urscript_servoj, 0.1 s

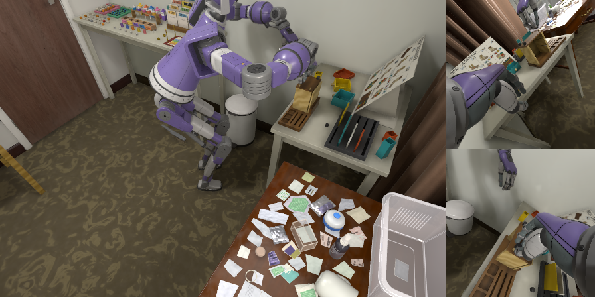R joints 137 67 -101 117 101 -53 -8, 480 -174 927, -2 1 -100, 57 82 0, 7, tips 15 37 124, 24 59 125, 5 58 125, -11 43 55. L joints 84 64 -51 114 91 -54 -21, 501 163 873, 9 -15 -98, -49 85 -18, 18, tips 15 -30 124, 24 -63 125, 7 -64 126, -10 -40 66. Torso joints 330. Base. Camera 108 -1185 1590, 0 68 -74, 100 -4 -3
servoj([2.3840, 1.1767, -1.7622, 2.0438, 1.7685, -0.9188, -0.1364]) # right
rq_move(237) # right
set_thumb([0.015, 0.037, 0.124]) # right
set_index([0.024, 0.059, 0.125]) # right
set_middle([0.005, 0.058, 0.125]) # right
set_ring([-0.011, 0.043, 0.055]) # right
servoj([1.4608, 1.1169, -0.8904, 1.9851, 1.5946, -0.9403, -0.3698]) # left
rq_move(207) # left
set_thumb([0.015, -0.030, 0.124]) # left
set_index([0.024, -0.063, 0.125]) # left
set_middle([0.007, -0.064, 0.126]) # left
set_ring([-0.010, -0.040, 0.066]) # left
set_torso([0.330])
set_base([0.000, 0.000, 0.0000])

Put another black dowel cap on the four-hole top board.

servoj([2.3767, 1.1786, -1.7636, 2.0450, 1.7668, -0.9144, -0.1396]) # right
rq_move(255) # right
set_thumb([0.016, 0.049, 0.120]) # right
set_index([0.023, 0.052, 0.123]) # right
set_middle([0.005, 0.053, 0.123]) # right
set_thumb([0.015, -0.030, 0.125]) # left
set_middle([0.007, -0.063, 0.126]) # left
set_base([0.000, 0.000, -0.0001])
